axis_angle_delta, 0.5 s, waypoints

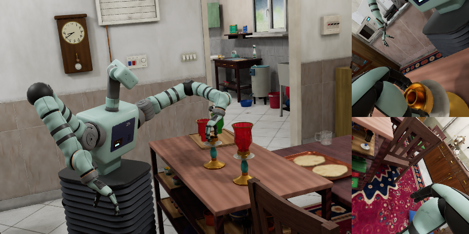R 353 -436 84, -9 1 -100, 100 1 -9, 81, tips 13 -10 103, 18 89 104, 3 90 105. L 487 252 151, 0 0 -100, 20 98 0, 48, tips 14 -7 105, 17 -68 105, 3 -67 105. Base. Camera 1194 -1358 683, -48 85 -23, 88 47 -9

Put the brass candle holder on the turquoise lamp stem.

right position: 0.0 0.1 0.0; rotation: 0.04 -0.84 0.54 0.8
left position: 0.0 0.0 -0.3; rotation: 0.01 0.00 -1.00 4.0; gripper: 3.4; thumb: 0.2 -4.4 -1.4; index: 0.0 3.1 -0.9; middle: 0.0 1.5 -0.4
base: 0.0 0.0 0.0
